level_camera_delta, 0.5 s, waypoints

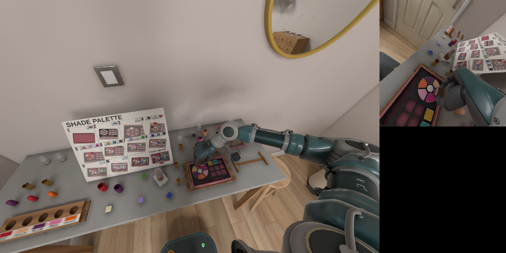R 56 560 299, -2 100 1, -98 -1 -20, 10, tips 15 29 125, 15 64 125, 6 43 71, -10 41 63, -21 39 57. Base. Camera 629, 0 72 69, 100 0 0

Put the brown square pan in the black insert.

R593514529500510499490t500503499i500497500m500500500r500500500l500500500 B500500500
